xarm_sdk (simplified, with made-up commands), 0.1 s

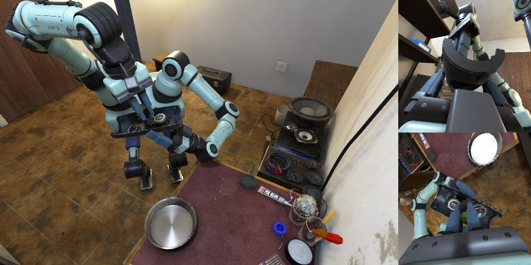R 361 12 300, -2 21 -98, 41 -89 -20, 15. L 338 30 241, -13 -72 68, -97 25 8, 88. Camera 823 35 624, -71 20 -67, 27 96 -1
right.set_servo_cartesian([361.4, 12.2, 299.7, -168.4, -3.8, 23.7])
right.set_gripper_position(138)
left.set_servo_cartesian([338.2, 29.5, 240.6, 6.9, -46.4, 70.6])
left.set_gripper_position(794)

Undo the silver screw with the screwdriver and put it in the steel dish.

right.set_servo_cartesian([361.4, 12.9, 296.5, -168.3, -3.9, 24.9])
right.set_gripper_position(0)
left.set_servo_cartesian([337.7, 28.4, 242.9, 6.5, -46.3, 70.8])
left.set_gripper_position(704)
